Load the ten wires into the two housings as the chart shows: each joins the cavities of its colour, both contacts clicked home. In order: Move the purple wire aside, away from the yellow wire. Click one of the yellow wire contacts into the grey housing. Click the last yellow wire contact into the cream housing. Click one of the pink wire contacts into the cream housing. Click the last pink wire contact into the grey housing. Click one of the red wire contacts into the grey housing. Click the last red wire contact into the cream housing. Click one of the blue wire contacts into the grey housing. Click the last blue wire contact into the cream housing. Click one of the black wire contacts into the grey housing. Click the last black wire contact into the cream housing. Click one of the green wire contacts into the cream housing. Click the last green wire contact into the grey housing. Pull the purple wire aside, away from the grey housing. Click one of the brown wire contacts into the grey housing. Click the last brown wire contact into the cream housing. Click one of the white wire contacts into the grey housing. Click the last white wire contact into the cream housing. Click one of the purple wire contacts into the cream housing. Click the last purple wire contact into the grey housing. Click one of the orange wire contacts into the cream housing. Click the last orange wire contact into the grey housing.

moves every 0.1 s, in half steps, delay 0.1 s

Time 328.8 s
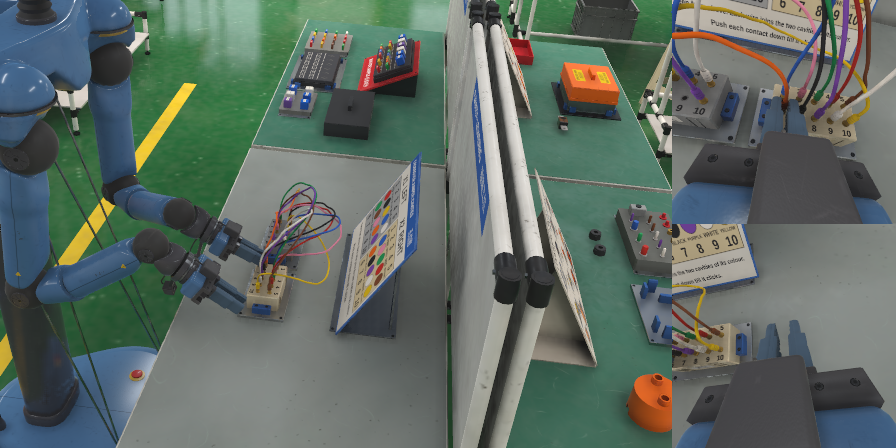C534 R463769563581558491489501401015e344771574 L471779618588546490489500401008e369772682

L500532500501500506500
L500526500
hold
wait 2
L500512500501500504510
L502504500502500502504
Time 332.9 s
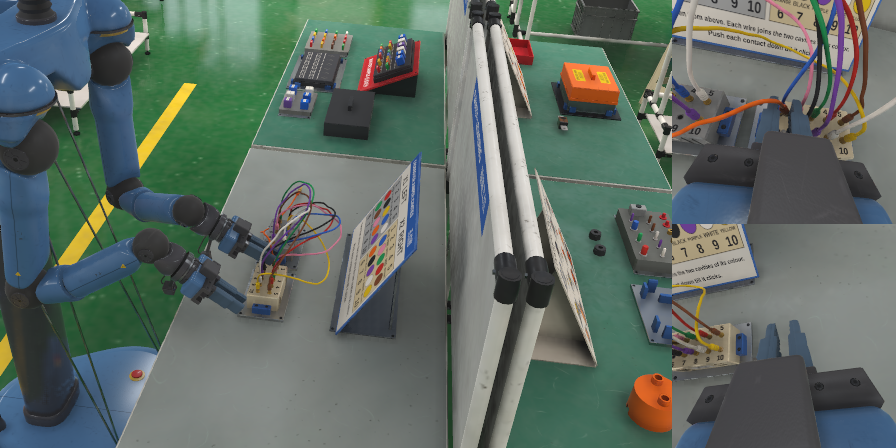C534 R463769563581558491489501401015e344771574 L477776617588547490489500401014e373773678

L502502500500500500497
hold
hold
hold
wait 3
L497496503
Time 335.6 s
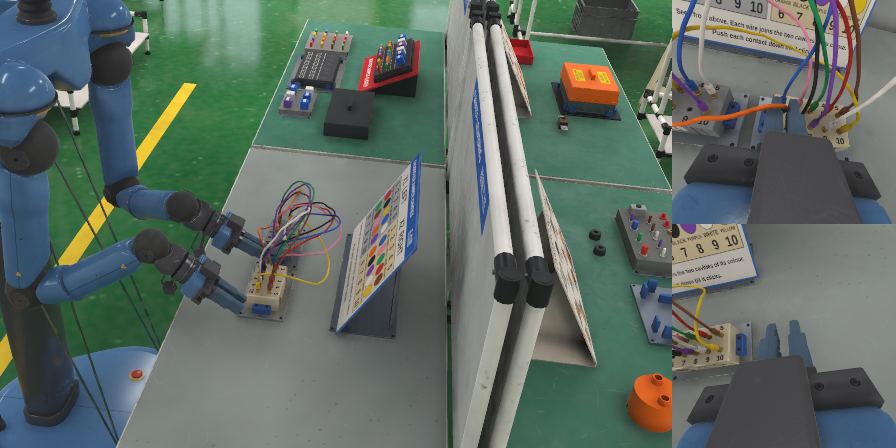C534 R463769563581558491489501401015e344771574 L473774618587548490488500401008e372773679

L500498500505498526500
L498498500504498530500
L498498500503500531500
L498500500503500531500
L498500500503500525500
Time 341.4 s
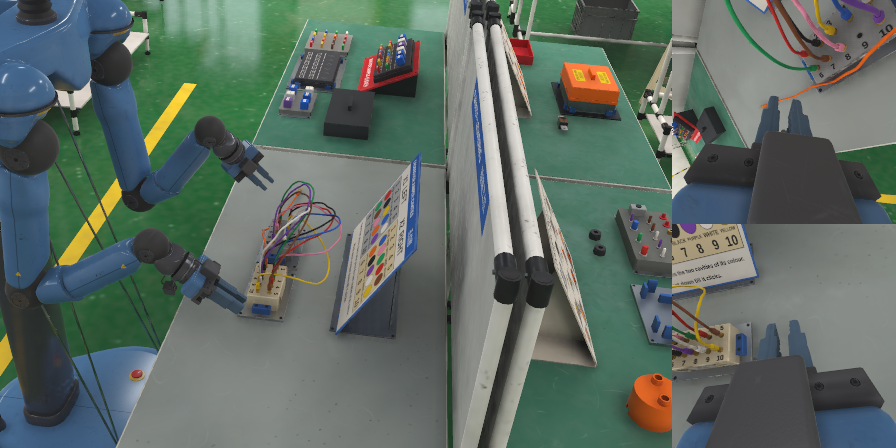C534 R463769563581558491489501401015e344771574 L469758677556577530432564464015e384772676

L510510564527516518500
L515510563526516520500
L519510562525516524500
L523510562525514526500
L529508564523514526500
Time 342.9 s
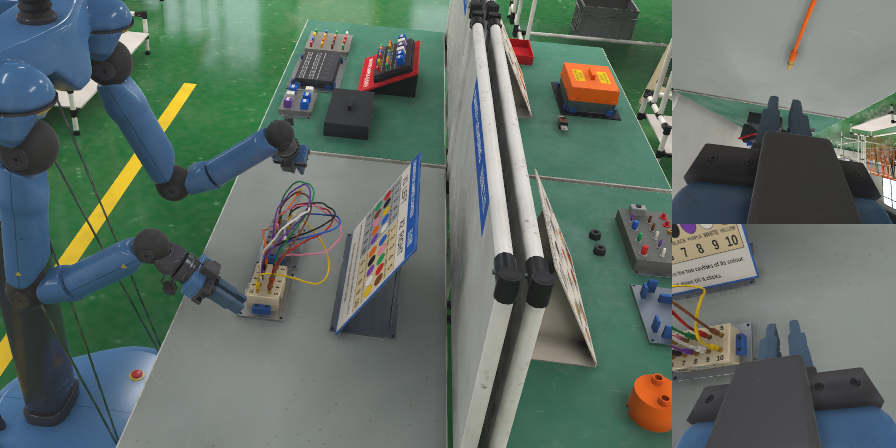C534 R463769563581558491489501401015e344771574 L487779723519578560404502528015e403767682

L497536493504504501500
hold
L500500500
hold
hold
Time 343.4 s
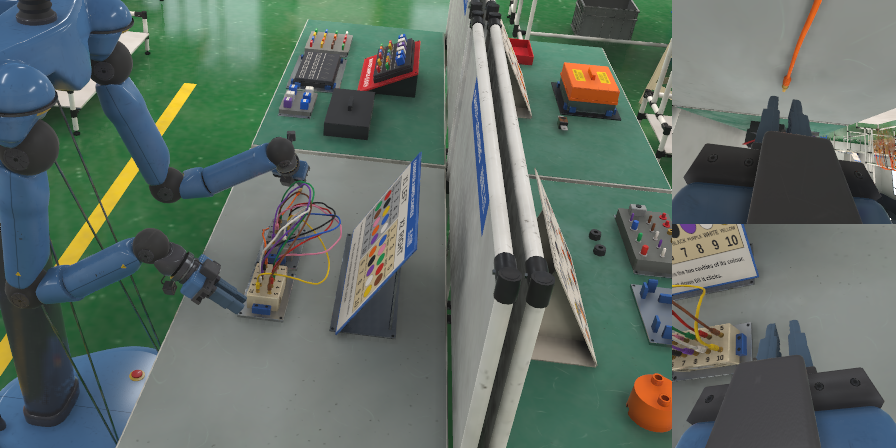C534 R463769563581558491489501401015e344771574 L487785722519577561405500530015e401768682

hold
L502520509
L507540516500498500500
L506540512
L502528502
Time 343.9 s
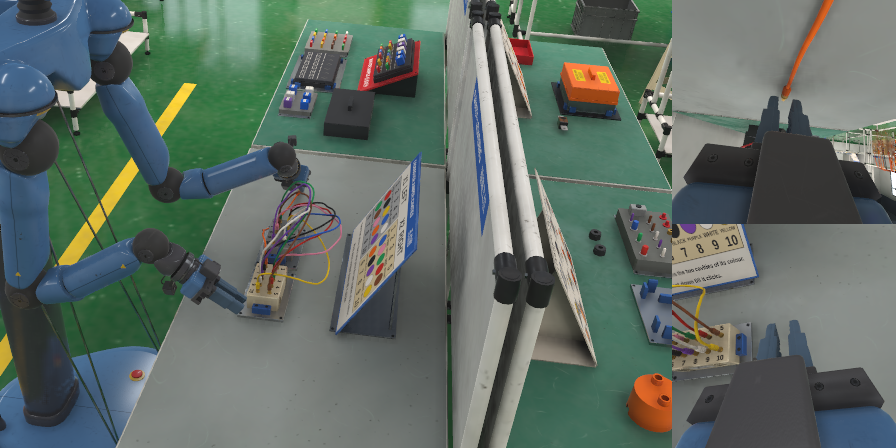C534 R463769563581558491489501401015e344771574 L488792725519577561404500529015e400768682

L498518500
L498512500
hold
L500504500500500500484
hold
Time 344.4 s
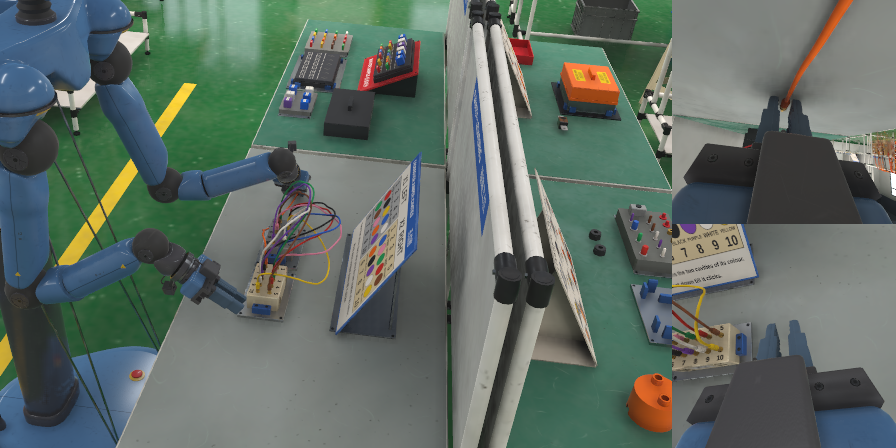C534 R463769563581558491489501401015e344771574 L488794725519576562404500529016e399768682

hold
hold
hold
hold
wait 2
L502484500496498491500
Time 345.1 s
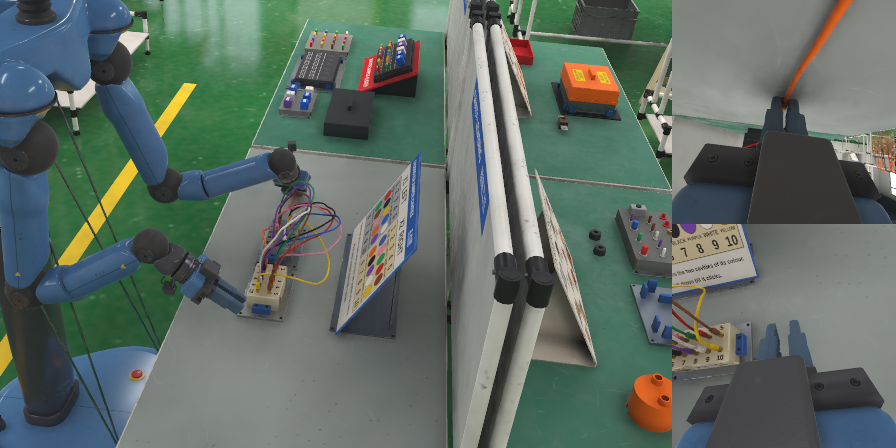C534 R463769563581558491489501401015e344771574 L488794725519576562404500529008e399768682

L502460500492494482500
L500438492487492475500
L496426483487490468500
L492420472487488466500
L490420461489488467500
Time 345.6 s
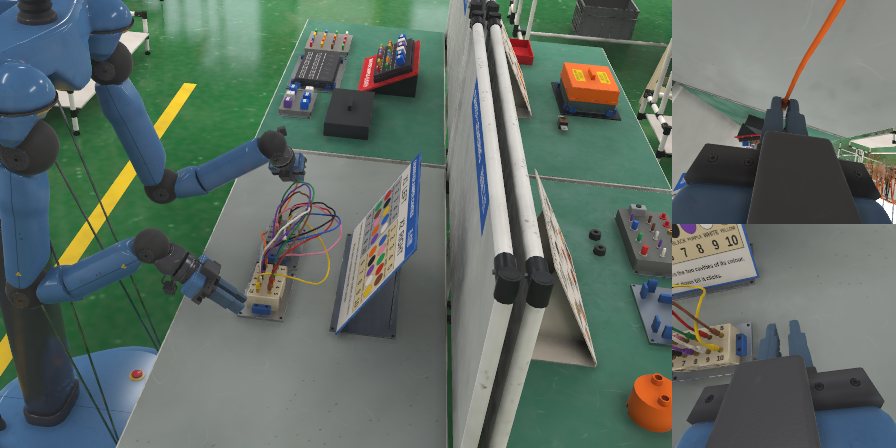C534 R463769563581558491489501401015e345771574 L487778721534576556406527520008e396769682

L492418451489490467500
L491418447489490465500
L490416444489490465500
L490412443491490465500
L492408443491488465500
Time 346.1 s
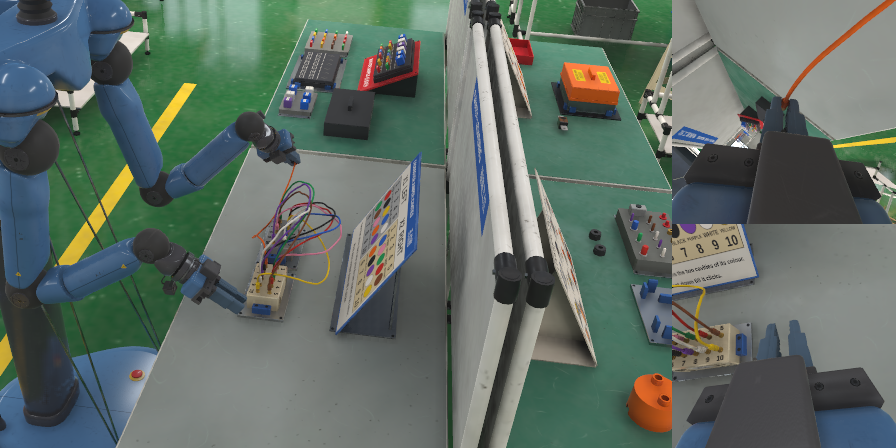C534 R463769563581558491489501401015e344771574 L485754706553566553419558507008e395769678

L492406443491488465500
L494402445491488467500
L493400447490488469500
L494398452490488469500
L494398454490486471500
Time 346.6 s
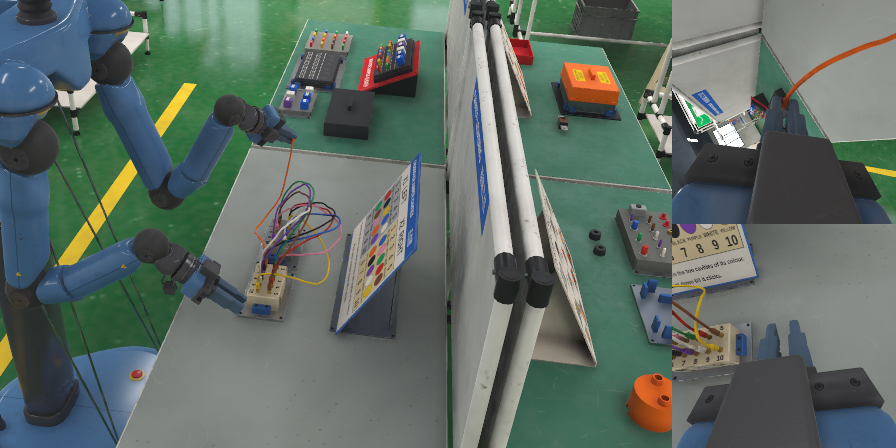C534 R463769563581558491489501401015e344771574 L483727691565553555441580493008e405765670

L494398454488486473500
L492398455488486473500
L490402455486484472500
L488412454486482472500
L487432456484482472500
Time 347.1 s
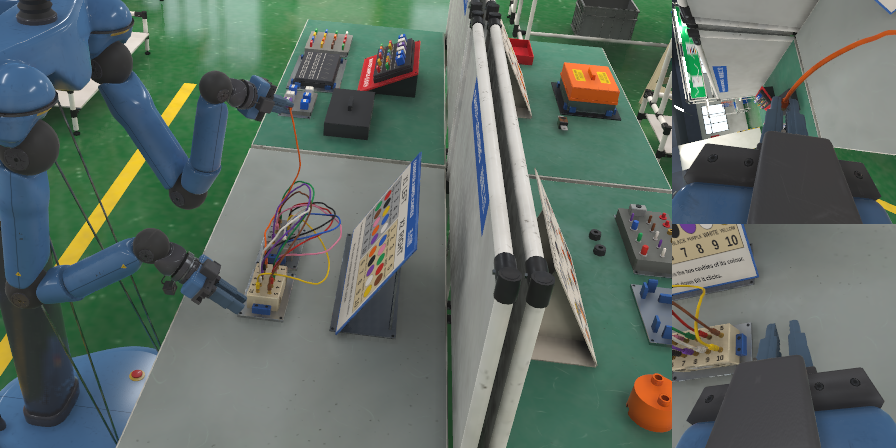C534 R463769563581558491489501401015e344771574 L480701679569542559466591475008e421753654

L486456460482484471500
L486490464477486472500
L485522466472488477500
L482554469469492483500
L482580471466494486500
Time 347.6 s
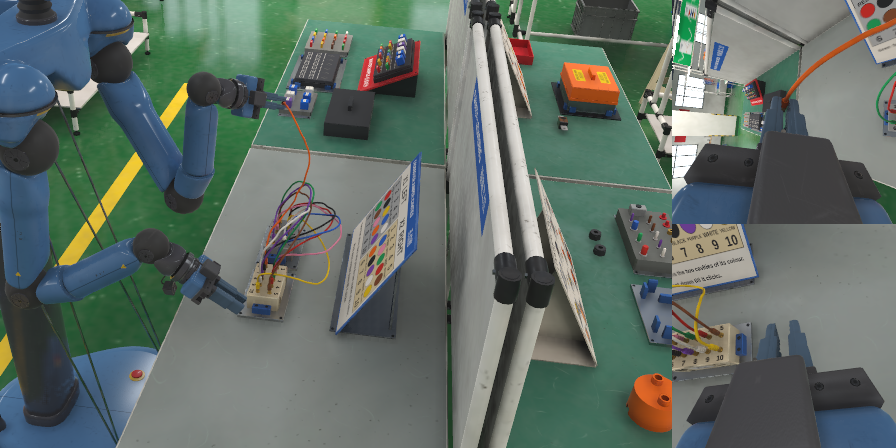C534 R463769563581558491489501401015e344771574 L476701668571540558492587451008e416754648

L481598473465496490500
L481606475464498494500
L482612480464500498500
L484612480465500502500
L484606480463500508500
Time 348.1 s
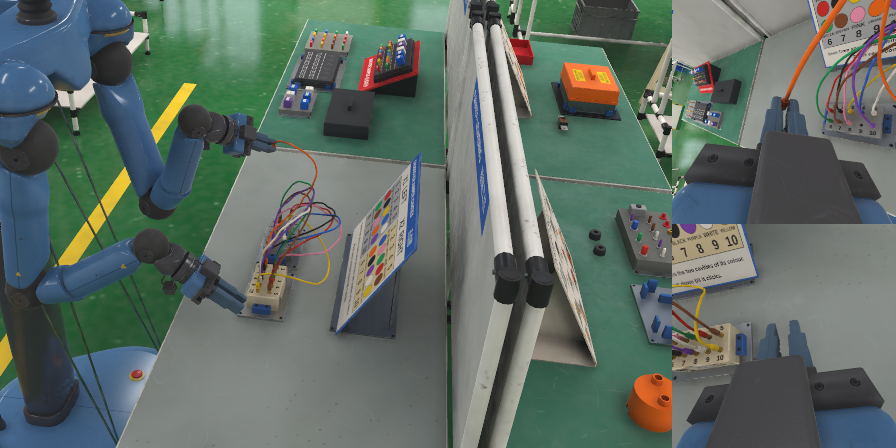C534 R463769563581558491489501401015e345771574 L471730662572553545497567425008e396767661

L486600480462500512500
L488594479462502512500
L491588475463504510500
L492580474461504508500
L494572472462504504500
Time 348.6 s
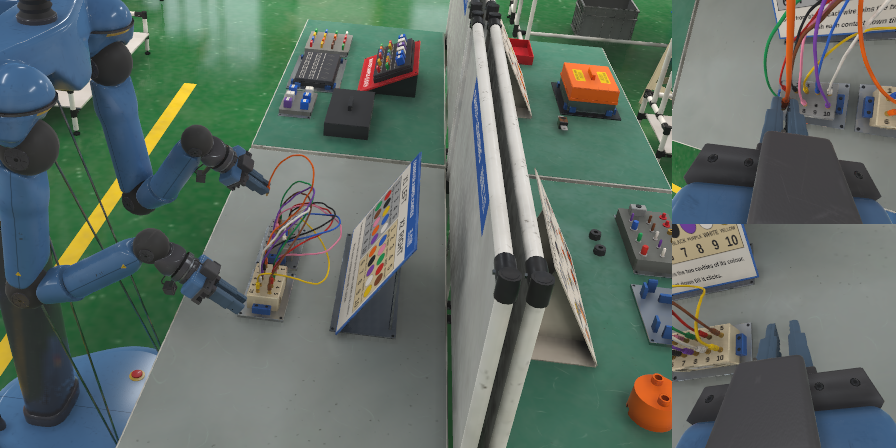C534 R463769563581558491489501401015e344771574 L468756655567572521491536407008e382772673

L502564472463506500500
L510556474462504494500
L518550482466502488500
L525544489471502483500
L526534495479502483500
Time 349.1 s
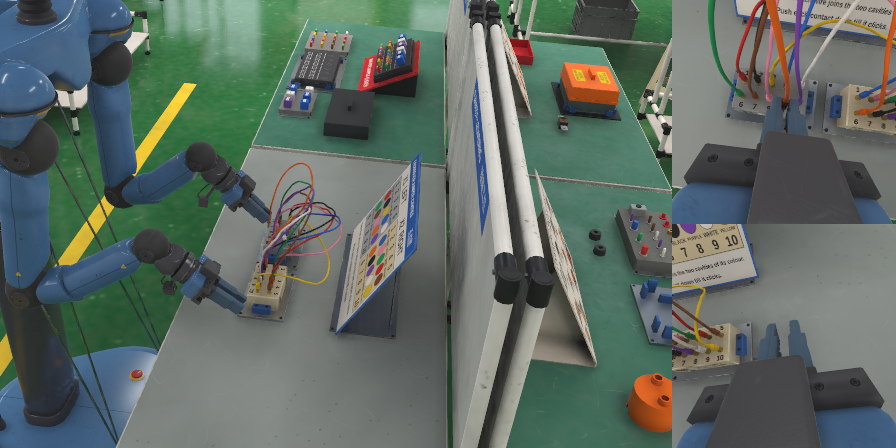C534 R463769563581558491489501401015e344771574 L472772650572570496489505401008e368773681

L520524500489502485500
L512510503496502491500
L504502501
hold
hold
hold
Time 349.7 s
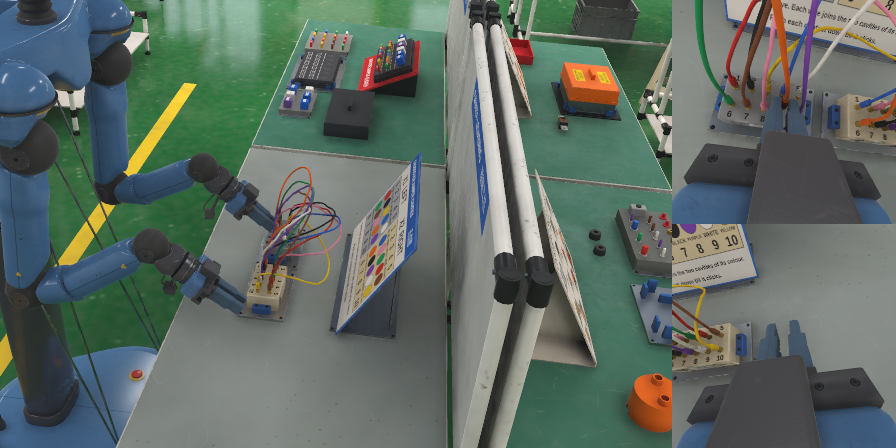C534 R463769563581558491489501401015e344771574 L475775650576564491488500401008e364772683

hold
L502498500
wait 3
L498502502
L496506501
L496516501
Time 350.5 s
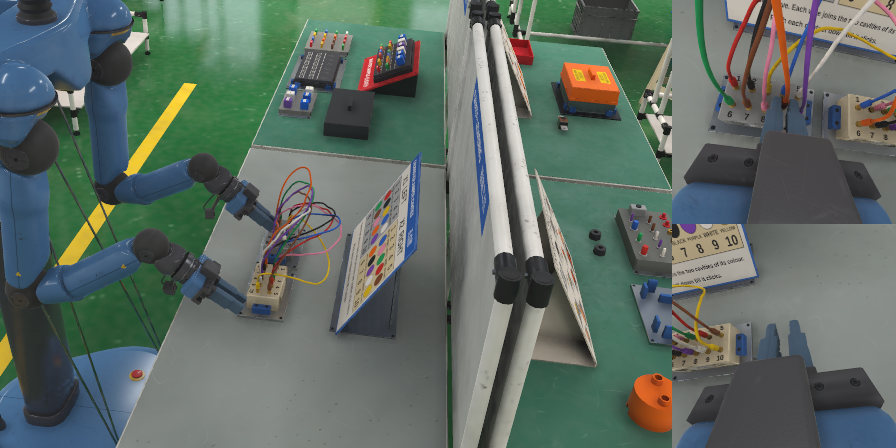C534 R463769563581558491489501401015e344771574 L474775650576564491488500401008e363772683

L498522502
L500516500
hold
hold
hold
L500516500
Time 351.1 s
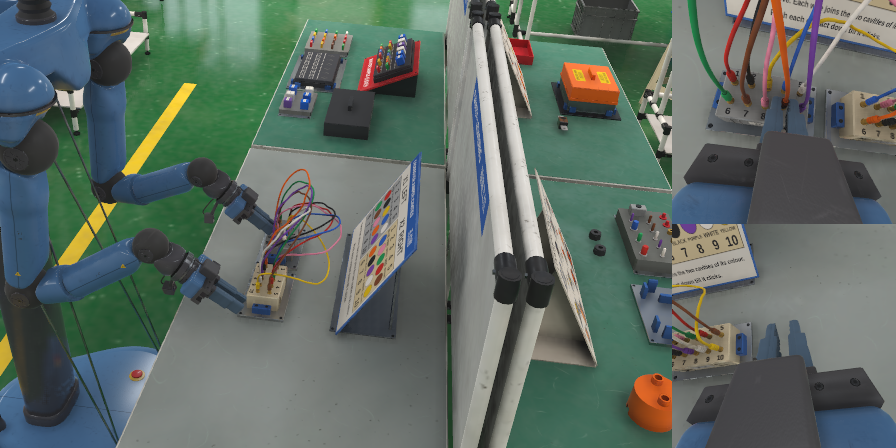C534 R463769563581558491489501401015e344771574 L474778650577564491489500401008e361772684

L500524500501500504500
L500526502501500506500
L498530502
L498530502
hold
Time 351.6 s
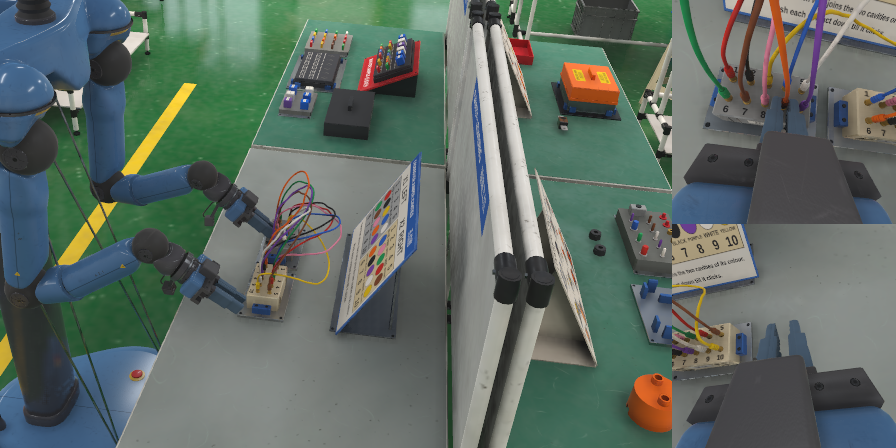C534 R463769563581558491489501401015e344771574 L474781650577563491489500401008e360772684

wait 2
R502500500500500500540 L500512500501500506500
R502500500500500500540 L500504500501500504510
R502500500500500500540 L500504500502500502504
R500500500500500500540
R500498500500500500540 L500502500500500502500
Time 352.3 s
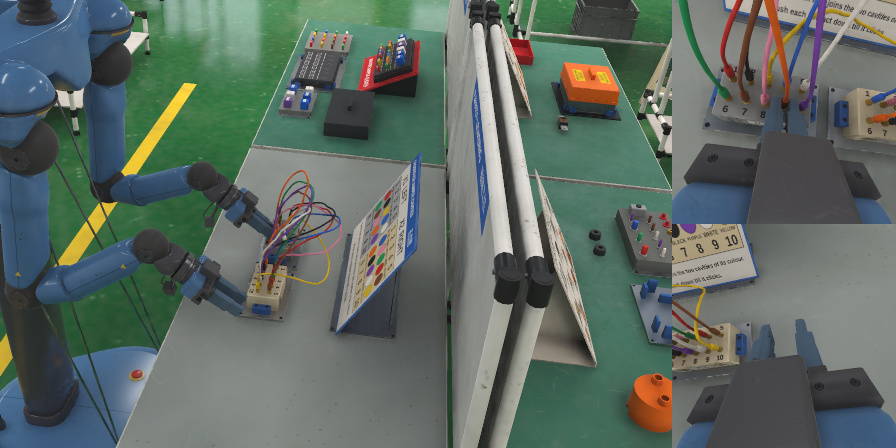C534 R463769563581558491489501401044e344771574 L474781650577564491489500401018e360772684

R500498500500500500540 L498496500
R500500500500500500539 L485486501
L470474504
L455462508
L444454514500500502540
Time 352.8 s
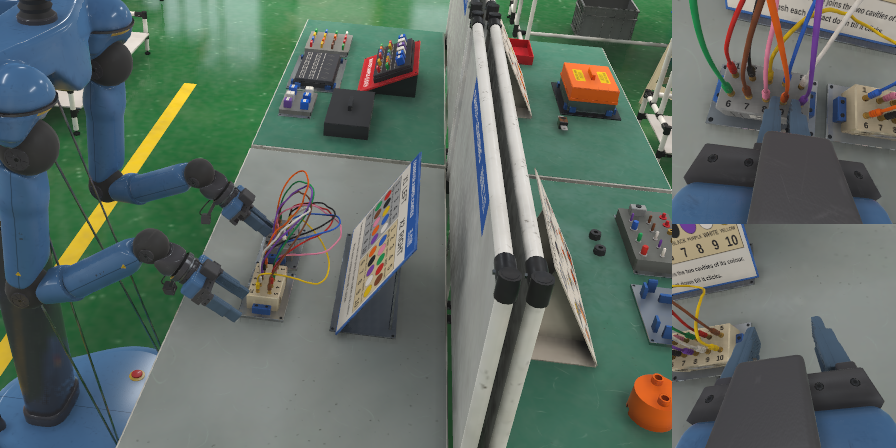C534 R463769563581558491489501401081e344771574 L470777650576564491489500401012e357771686

L442454522502500502540
L452464524502500502540
L474482515500500502540
L493494505500500502540
L500500500500500500540
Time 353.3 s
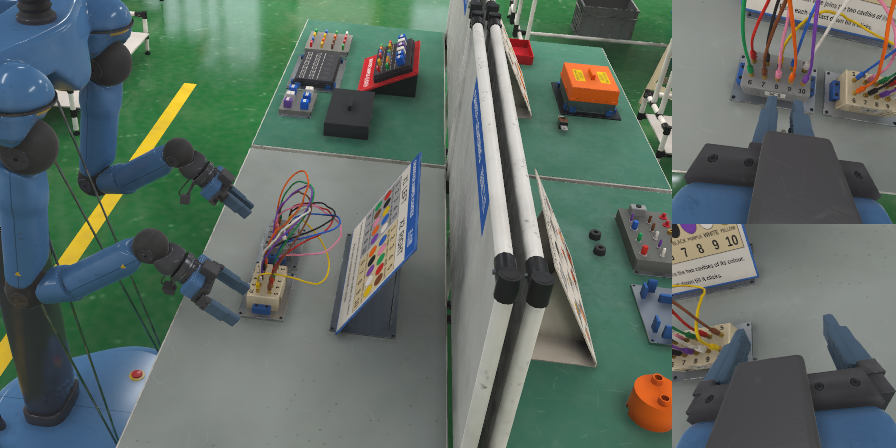C534 R463769563581558491489501401094e344771574 L458768655575565491488500401034e351770689

L500500500500500500540
L500500500500500500540
L500498500500500500540
L500500500500500500540
L500500500500500500530
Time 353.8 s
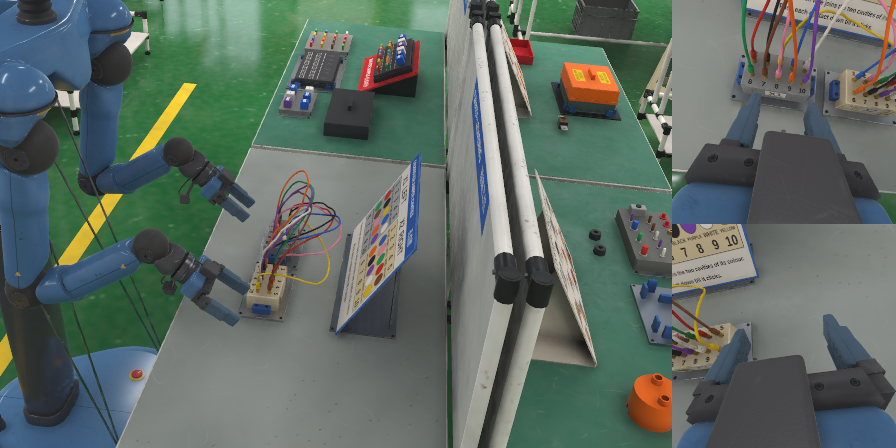C534 R463769563581558491489501401094e344771574 L458768655575565491488500401071e351770689

hold
hold
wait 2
B496500500
B483500500
B468500500
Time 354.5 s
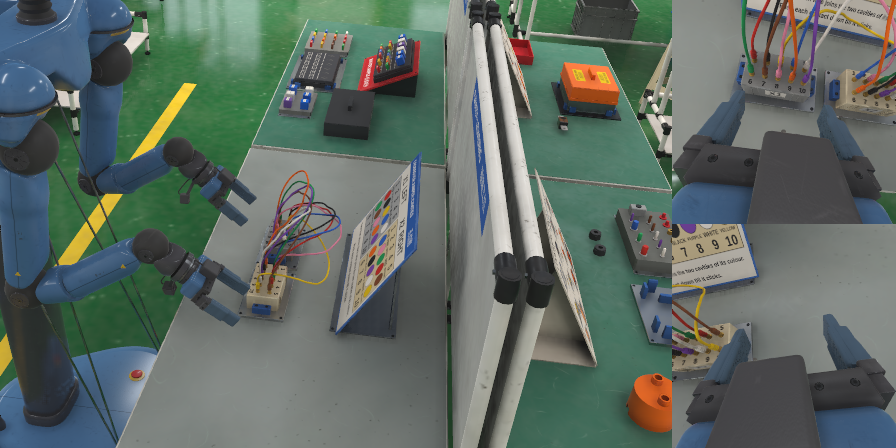C534 R462769563581558491489501401094e341771574 L457769655575566491488500401093e348770689

B457500500
B454500500
B459500500
B472500500
hold
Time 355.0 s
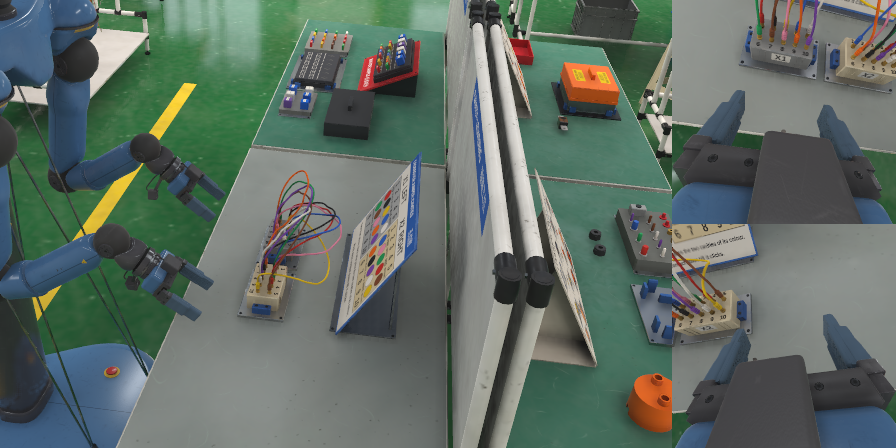C534 R438768566582557491489501401094e320771576 L433767658576565491489500401093e327770692

hold
hold
hold
hold
hold
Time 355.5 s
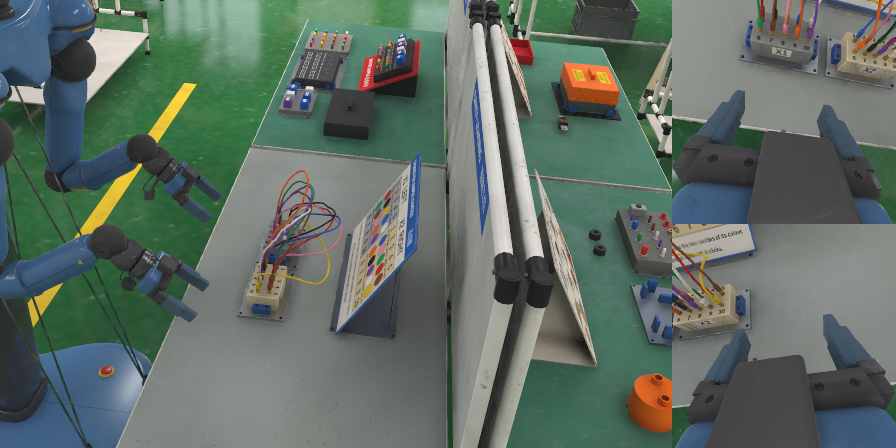C534 R440769566581558491489501401094e320771576 L435768657575566491488500401093e327770691

hold
hold
hold
hold
hold
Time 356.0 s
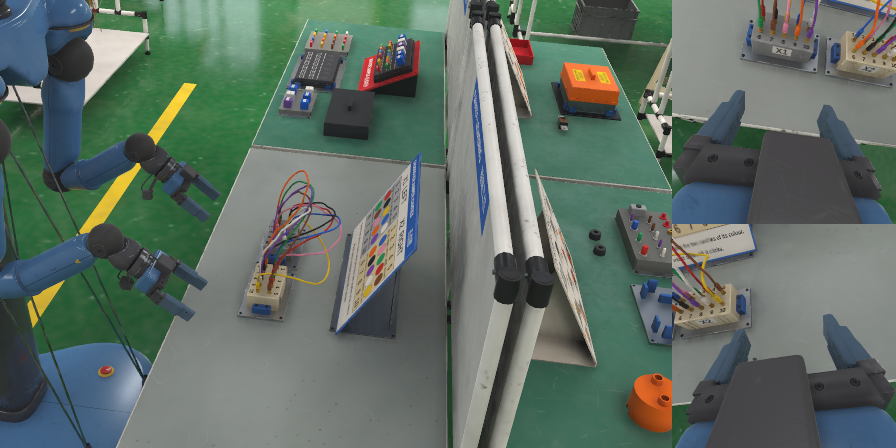C534 R439769566581558491489501401094e320771576 L434768657575566491488500401093e327770692

hold
hold
hold
hold
hold
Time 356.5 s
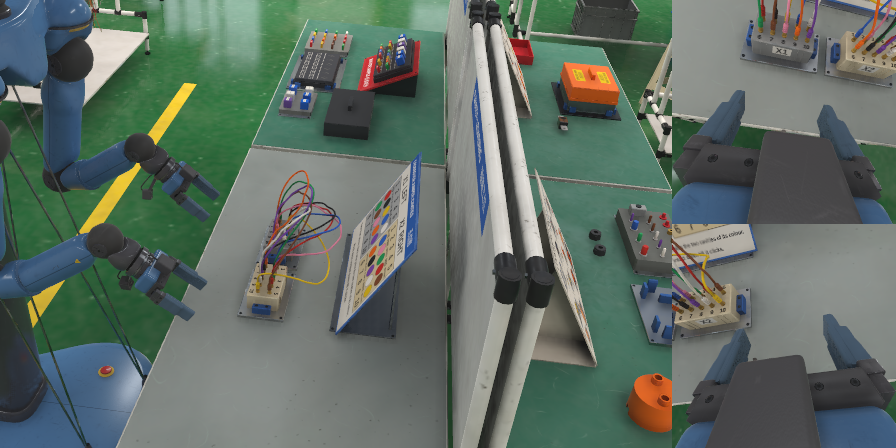C534 R439769566581558491489501401094e320771576 L434768658575566491488500401093e327770692

hold
hold
hold
hold
hold
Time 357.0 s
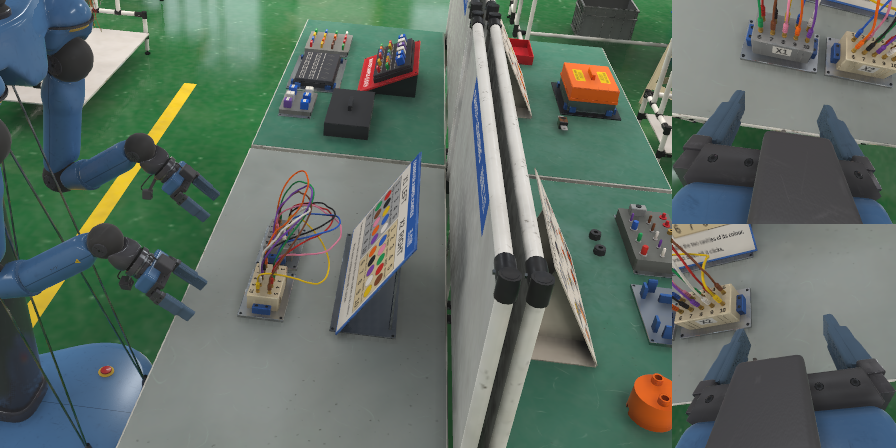C534 R439769566581558491489501401094e320771576 L434768658575566491488500401093e327770692

hold
hold
hold
hold
hold
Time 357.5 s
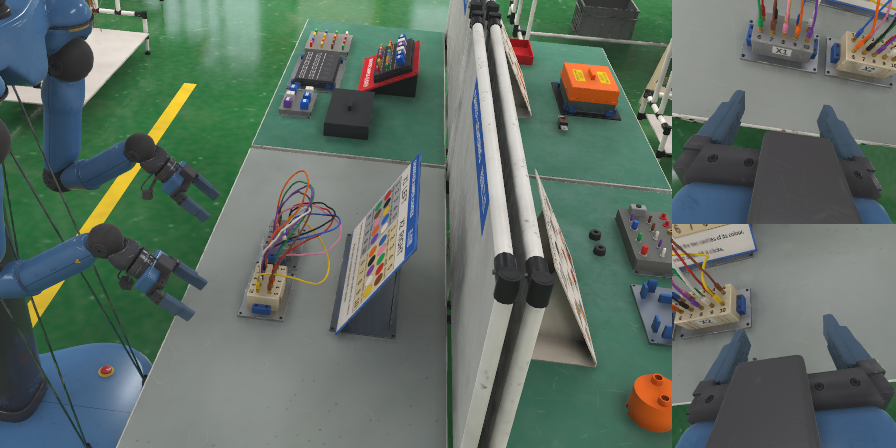C534 R439769566581558491489501401094e320771576 L434768658575566491488500401093e327770692

done
